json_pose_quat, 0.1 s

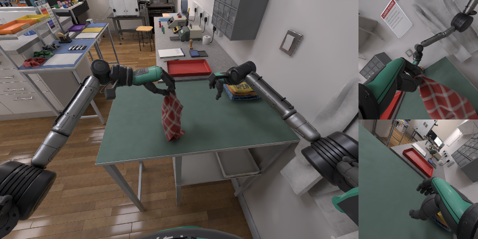R 647 -266 1005, 17 1 -99, 98 8 17, 59, tips 15 10 124, 21 84 125, 4 84 125, -13 84 121, -28 87 109. L 520 -38 1111, 5 -59 -81, -6 80 -59, 0, tips 16 -47 121, 22 -57 125, 4 -54 125, -13 -51 122, -27 -52 109. Base. Head -8 45. Camera 92 -11 1423, 68 -10 -72, -14 -99 0
{"right": {"position": [0.647, -0.266, 1.005], "rotation": [0.060, 0.674, 0.734, 0.060], "gripper": 0.059, "thumb": [0.015, 0.010, 0.124], "index": [0.021, 0.084, 0.125], "middle": [0.004, 0.084, 0.125], "ring": [-0.013, 0.084, 0.121], "little": [-0.028, 0.087, 0.109]}, "left": {"position": [0.520, -0.038, 1.111], "rotation": [0.015, -0.034, 0.949, -0.312], "gripper": 0.000, "thumb": [0.016, -0.047, 0.121], "index": [0.022, -0.057, 0.125], "middle": [0.004, -0.054, 0.125], "ring": [-0.013, -0.051, 0.122], "little": [-0.027, -0.052, 0.109]}, "base": [0.000, 0.000, 0.000], "head": [-0.140, 0.785]}

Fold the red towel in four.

{"right": {"gripper": 0.060, "ring": [-0.013, 0.085, 0.121]}, "left": {"position": [0.524, -0.020, 1.090], "rotation": [0.013, -0.035, 0.947, -0.318], "thumb": [0.018, -0.065, 0.112], "index": [0.020, -0.042, 0.120], "middle": [0.005, -0.047, 0.121]}}
